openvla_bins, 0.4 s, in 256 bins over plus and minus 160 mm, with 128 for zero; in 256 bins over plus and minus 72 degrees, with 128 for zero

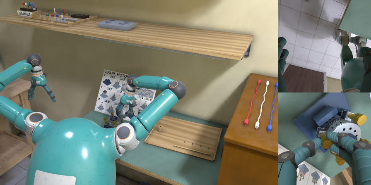R -97 140 1538, -28 88 38, -83 -2 -56, 9, tips 0 -13 145, 12 11 146, -12 15 147. L -562 34 1497, 0 89 46, 98 10 -20, 126, tips 0 75 145, 12 -74 147, -12 -74 147. Camera 1815, 0 -89 -46

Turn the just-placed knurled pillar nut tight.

127 127 129 151 55 96 55 128 120 128 128 136 128 128 132 128 128 128 128 128 128 128 255 128 128 128 128 128 128 128 128 128
